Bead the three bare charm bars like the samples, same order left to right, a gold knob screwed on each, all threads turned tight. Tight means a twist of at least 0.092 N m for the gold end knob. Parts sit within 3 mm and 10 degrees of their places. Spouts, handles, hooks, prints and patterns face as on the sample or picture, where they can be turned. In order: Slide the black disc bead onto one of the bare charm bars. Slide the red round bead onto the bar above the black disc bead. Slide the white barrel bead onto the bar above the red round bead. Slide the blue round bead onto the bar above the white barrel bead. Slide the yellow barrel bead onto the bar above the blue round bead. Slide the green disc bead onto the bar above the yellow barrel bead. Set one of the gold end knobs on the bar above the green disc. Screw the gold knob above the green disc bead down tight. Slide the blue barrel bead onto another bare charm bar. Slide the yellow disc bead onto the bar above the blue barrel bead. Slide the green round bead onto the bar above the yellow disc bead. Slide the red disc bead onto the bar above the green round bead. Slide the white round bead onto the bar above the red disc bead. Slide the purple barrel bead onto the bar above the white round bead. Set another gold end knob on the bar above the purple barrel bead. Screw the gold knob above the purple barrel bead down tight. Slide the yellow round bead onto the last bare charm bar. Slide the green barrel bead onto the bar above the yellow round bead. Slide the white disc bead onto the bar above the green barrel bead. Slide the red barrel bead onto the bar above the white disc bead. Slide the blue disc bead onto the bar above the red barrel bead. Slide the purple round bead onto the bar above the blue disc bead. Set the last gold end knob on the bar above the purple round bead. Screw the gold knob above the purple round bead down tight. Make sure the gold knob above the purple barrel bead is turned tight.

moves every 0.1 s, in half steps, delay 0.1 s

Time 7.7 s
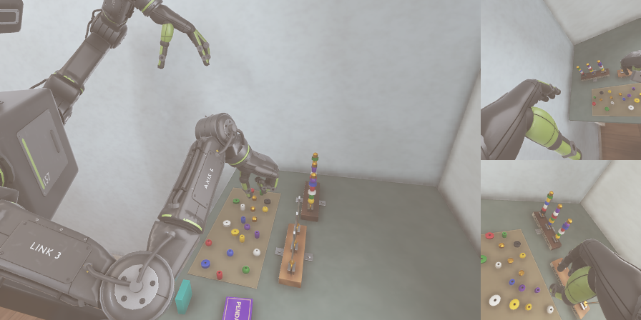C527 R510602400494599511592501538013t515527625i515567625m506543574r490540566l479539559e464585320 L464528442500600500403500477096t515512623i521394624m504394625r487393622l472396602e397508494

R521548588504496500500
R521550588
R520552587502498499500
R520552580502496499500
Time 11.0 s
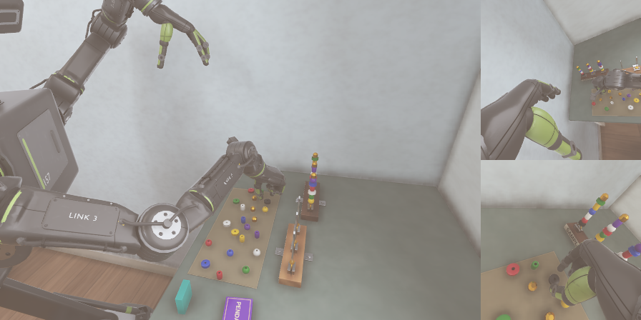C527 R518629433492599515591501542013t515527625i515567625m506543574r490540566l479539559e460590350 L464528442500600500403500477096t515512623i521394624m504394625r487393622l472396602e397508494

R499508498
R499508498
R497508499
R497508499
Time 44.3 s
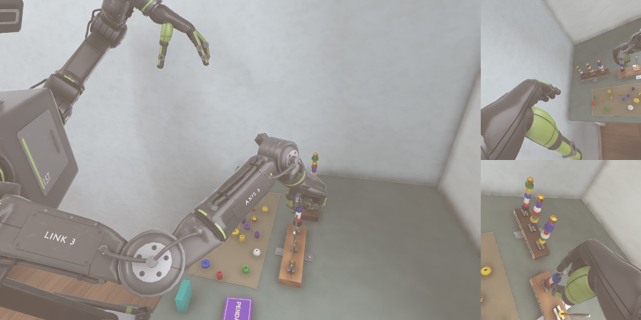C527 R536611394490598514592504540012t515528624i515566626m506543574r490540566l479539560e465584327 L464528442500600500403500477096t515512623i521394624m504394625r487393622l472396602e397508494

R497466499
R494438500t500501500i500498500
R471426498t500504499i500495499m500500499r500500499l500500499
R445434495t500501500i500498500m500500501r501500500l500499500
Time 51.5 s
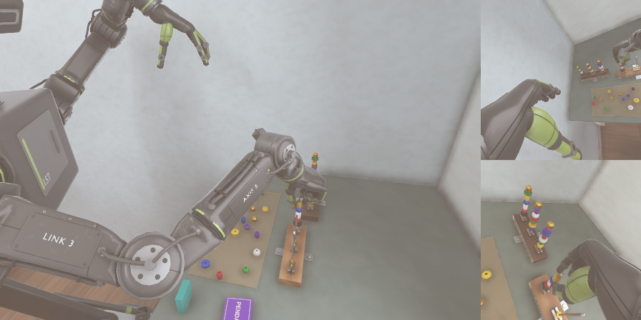C527 R535607394493598516592500540009t515530625i515563625m507544574r490540566l479539559e465583325 L464528442500600500403500477096t515512623i521394624m504394625r487393622l472396602e397508494

R496472501m499500501
R488452509t500497500i500504500
R465468532
R439504555e497512514
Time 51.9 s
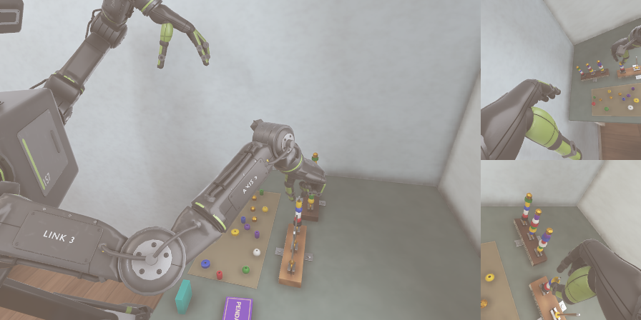C527 R532601397493598516592500540012t515528625i515566625m506544575r490540566l479539559e466582327 L464528442500600500403500477096t515512623i521394624m504394625r487393622l472396602e397508494

R430524565
R430530565
R432534564
R433536561
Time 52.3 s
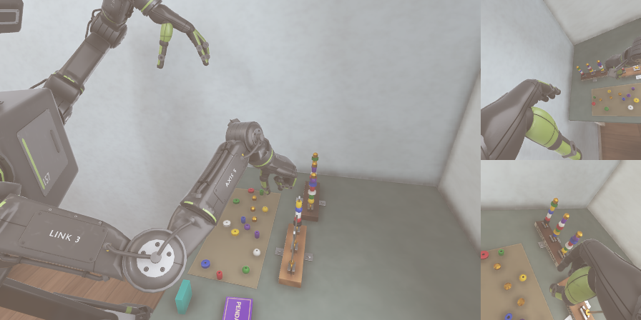C527 R518608411493598516592500539013t515527625i515567625m506544575r490540566l479539559e463588331 L464528442500600500403500477096t515512623i521394624m504394625r487393622l472396602e397508494

R433538561
R433540561
R435542559
R436544556
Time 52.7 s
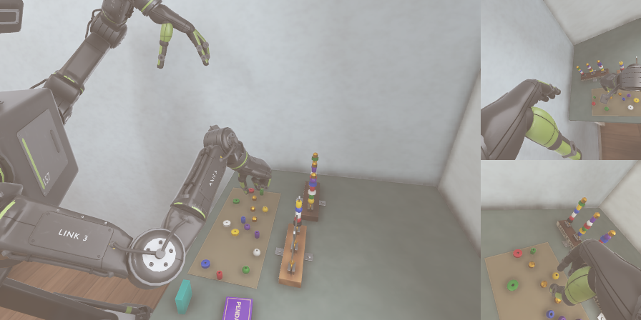C527 R503617425493598516592500539014t515527625i515567625m506544575r490540566l479539559e460594339 L464528442500600500403500477096t515512623i521394624m504394625r487393622l472396602e397508494

R446540548e484520532
R457534538
R472522523
R485512512
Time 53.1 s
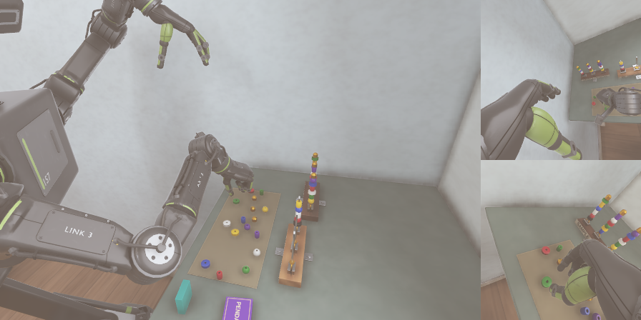C527 R494625434493598516592501539014t515527625i515567625m506544575r490540566l479539559e456598345 L464528442500600500403500477096t515512623i521394624m504394625r487393622l472396602e397508494

hold
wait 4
R499498496
hold
R499498496
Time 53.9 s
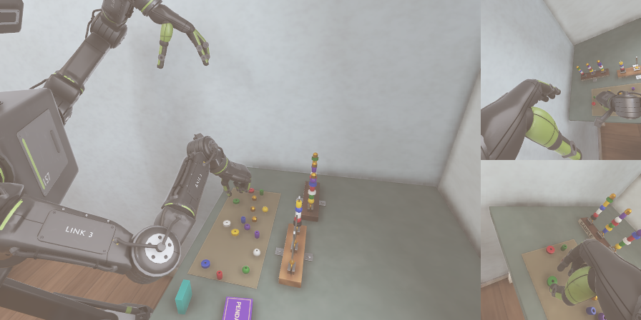C527 R494626434493598516592501539014t515527625i515567625m506544575r490540566l479539559e456599345 L464528442500600500403500477096t515512623i521394624m504394625r487393622l472396602e397508494

hold
hold
R499514498
R499528498
R499532498
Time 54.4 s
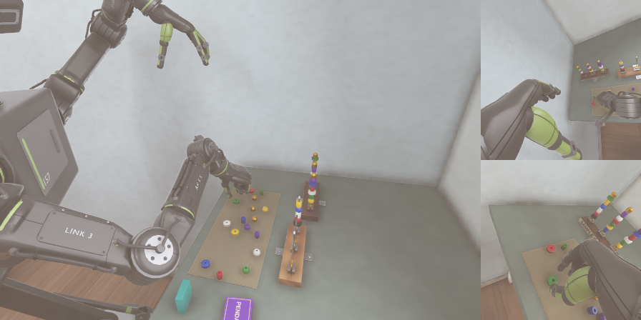C527 R494629434492598516592501539014t515527625i515567625m506544575r490540566l479539559e455600345 L464528442500600500403500477096t515512623i521394624m504394625r487393622l472396602e397508494

R499526498t500507500i500496500
R499518498
R499510496t500506500i500496500
Rt501502499i500499500
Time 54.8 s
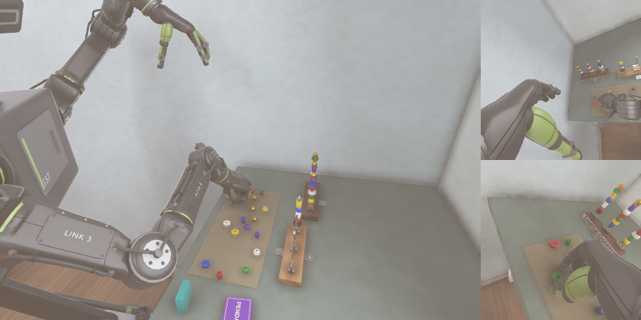C527 R494633434493598516592500539008t515531625i515564625m506544574r490540566l479539559e454602345 L463528442500600500403500477096t515512623i521394624m504394625r487393622l472396602e397508494

Rt501504498i500497499m500500498r500501499l500500499
R499504498m500500497r500500498l500500498
Rt500505499i500496499r500500497
Rm500500497l500500498
hold
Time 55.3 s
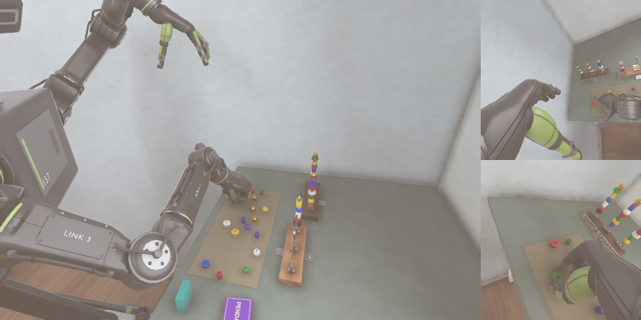C527 R494633434493598516592501539008t515531624i515563625m506544572r491540564l479539557e454602345 L464528442500600500403500477096t515512623i521394624m504394625r487393622l472396602e397508494

R499498498
R502472495r499501499
R508440488
R522418474
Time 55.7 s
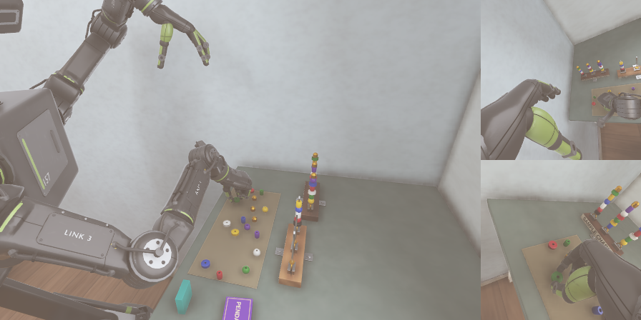C527 R495628433493598516592501539007t515532624i515564625m506544570r490541562l479539556e455600344 L464528442499600500403499477096t515512623i521394624m504394625r487393622l472396602e397508494

R535412461e531456480
R546416451e532454471
R553424443
R560434437
